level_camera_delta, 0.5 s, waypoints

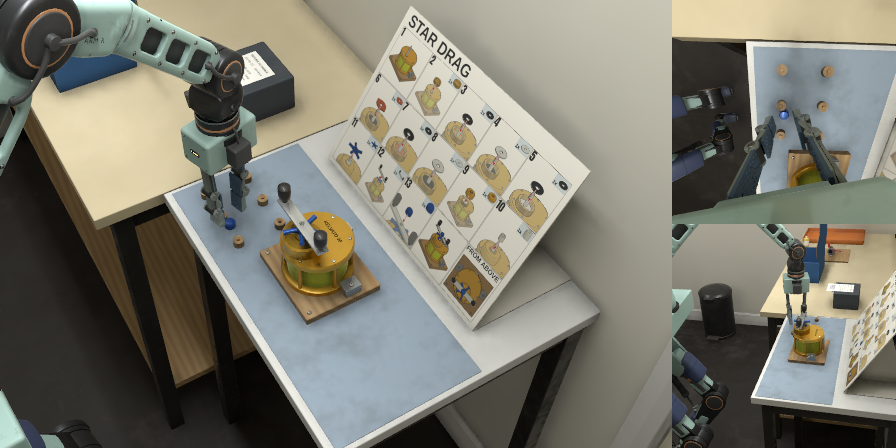R -160 1025 913, -1 100 1, 67 0 74, 33. Base. Camera 1857, 1 76 65, 100 -1 0

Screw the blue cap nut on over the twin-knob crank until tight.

R500522500500501500500 B500500500
